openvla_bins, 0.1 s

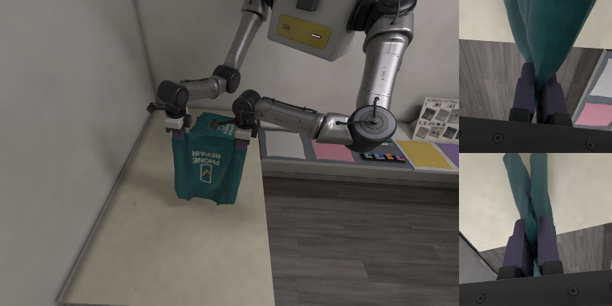R -187 -65 768, -6 69 72, 15 -71 69, 9. L 43 -29 753, -6 69 72, 14 -71 69, 7. Base. Camera 935, 7 -69 -72

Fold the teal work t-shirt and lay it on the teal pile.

128 128 128 128 128 128 11 128 128 128 128 128 128 15 128 128 119
